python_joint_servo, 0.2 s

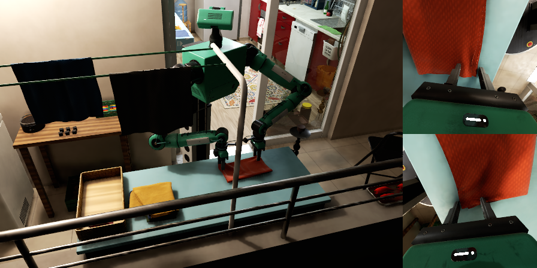R joints -8 25 -36 126 11 -102 -21, 314 -165 820, 6 -3 -100, 90 -42 7, 50. L joints 63 27 -110 111 49 -71 -19, 394 59 820, 7 -3 -100, -90 43 -8, 44. Torso joints 769. Base. Camera 1280 -1139 2013, -62 53 -58, 64 77 1
right.servo_j([-0.139, 0.442, -0.634, 2.192, 0.200, -1.775, -0.367])
right.gripper.move(0.050)
left.servo_j([1.092, 0.466, -1.918, 1.945, 0.851, -1.234, -0.328])
left.gripper.move(0.044)
torso.move(0.769)
base.move(0.000, 0.000, 0.000)

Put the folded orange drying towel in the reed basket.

right.servo_j([-0.140, 0.442, -0.635, 2.189, 0.198, -1.770, -0.367])
left.servo_j([1.090, 0.464, -1.919, 1.939, 0.850, -1.231, -0.330])
